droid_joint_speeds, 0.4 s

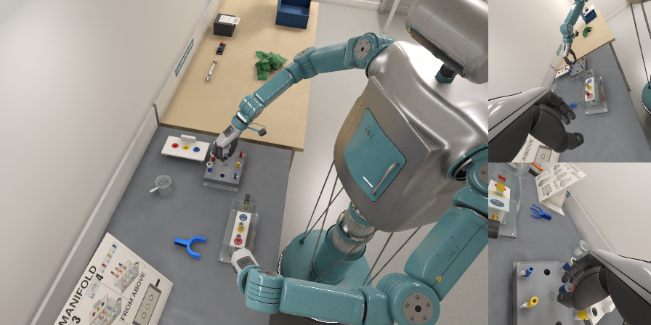R joints 18 53 -39 96 38 -42 22, 454 -323 86, 0 0 -100, 97 24 0, 17, tips 15 31 125, 24 64 126, 7 63 126. L joints 58 31 -51 66 88 -75 -61, 533 185 211, 0 0 -100, -15 99 0, 28, tips 15 -25 125, 21 -68 125, 4 -69 125. Torso joints 441. Base. Camera 670 478 1066, -22 -59 -77, -96 27 6

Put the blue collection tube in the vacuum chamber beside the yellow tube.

[0.00, -0.01, 0.00, -0.01, 0.00, 0.01, -0.01, 1.00, 0.000, 0.013, 0.000, 0.000, -0.015, 0.000, 0.000, -0.011, -0.001, 0.00, 0.00, 0.00, 0.00, 0.00, 0.00, 0.00, 0.71, 0.000, 0.000, 0.000, 0.000, 0.000, 0.000, 0.000, 0.000, 0.000, 0.000, 0.000, 0.000, 0.000]
